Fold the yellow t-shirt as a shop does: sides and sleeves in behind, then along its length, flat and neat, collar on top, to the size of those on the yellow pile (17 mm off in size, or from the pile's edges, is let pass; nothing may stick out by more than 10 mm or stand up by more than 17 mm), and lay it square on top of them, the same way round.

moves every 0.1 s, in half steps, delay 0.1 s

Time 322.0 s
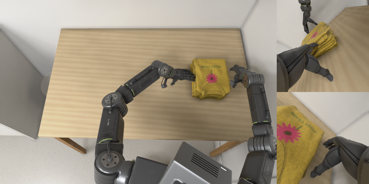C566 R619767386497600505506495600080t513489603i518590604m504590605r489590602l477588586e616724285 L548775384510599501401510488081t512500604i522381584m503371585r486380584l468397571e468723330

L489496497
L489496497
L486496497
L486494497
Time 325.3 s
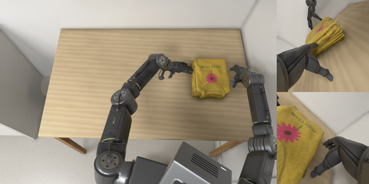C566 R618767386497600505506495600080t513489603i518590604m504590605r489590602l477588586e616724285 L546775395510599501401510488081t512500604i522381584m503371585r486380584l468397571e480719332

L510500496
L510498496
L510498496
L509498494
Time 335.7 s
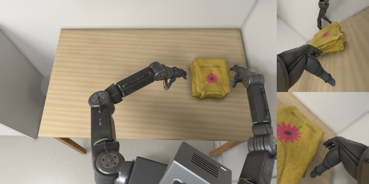C566 R618767386497600505506495600080t513489603i518590604m504590605r489590602l477588586e616724286 L544763381512599498413510452081t513510603i518411604m503411606r489410602l477415587e456719331

L515472510496464496500
L515472510496464496500
L517472511496464496500
L517472511497464494500
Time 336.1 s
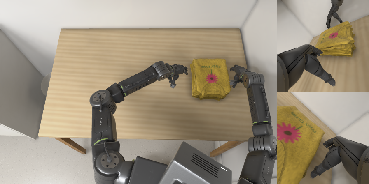C566 R618767386497600505506495600080t513489603i518590604m504590605r489590602l477588586e616724286 L547759383515599498425510435081t513510603i518411604m503411605r489410602l477415587e458718331

L517474511497464494500
L517474511499464496500
L517474511497464494500
L517474511497464494500
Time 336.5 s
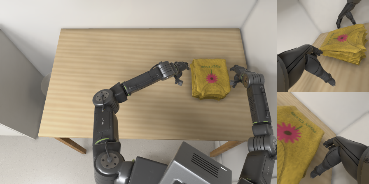C566 R618767386497600505506495600080t513489603i518590604m504590605r489590602l477588586e616724286 L550755385518598499440511420081t513510603i518411604m503411605r489410602l477415587e461718332

L518476510499466493500
L518476510500466494500e531496506
L518478510501466493500e531496506
L517478511500468492500
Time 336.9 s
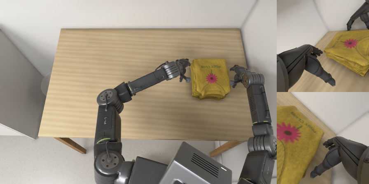C566 R618767386497600505506495600080t513489603i518590604m504590605r489590602l477588586e616724285 L554751388522598502458511410081t513510603i518411604m503411605r489410602l477415587e466718333

L515478510500468492500
L517480509500470492500
L517480509501470493500
L516482507501472493500
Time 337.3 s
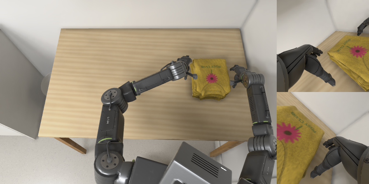C566 R619767386497600505506495600080t513489603i518590604m504590605r489590602l477588586e616724285 L557747390526596506476513404081t513510603i518411604m503411606r489410602l477415587e471718333

L514484509500474494500
L513486507500476494500
L514486506501476493500
L511488506503478494500
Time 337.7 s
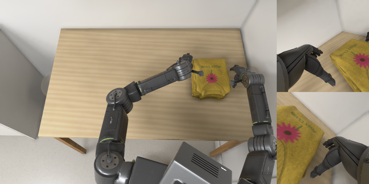C566 R619767386497600505506495600080t513489603i518590604m504590605r489590602l477588586e616724285 L559745392528595510491513401081t513510603i518411604m503411606r489410602l477415587e476718333

L508490503
hold
hold
hold
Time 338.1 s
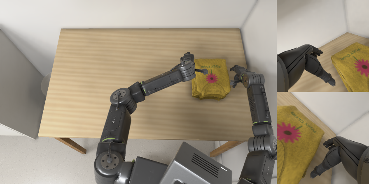C566 R619767386497600505506495600080t513489603i518590604m504590605r489590602l477588586e616724285 L561744392529595514499514401081t513510603i518411604m503411606r489410602l477415587e478718333

L496510493499500493500
L493522487494498486500
L490534484493498479500
L490538482493498476500
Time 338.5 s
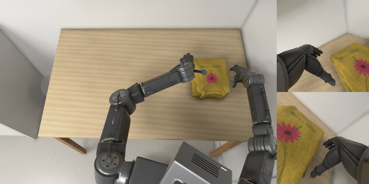C566 R619767386497600505506495600080t513489603i518590604m504590605r489590602l477588586e616724285 L561747391535593512501512401081t513510603i518411604m503411606r489410602l477415587e476721332

L490542482493500476500
L492544480493500476500e470534481
L493544482493500476500e473530481
L496542482493498479500
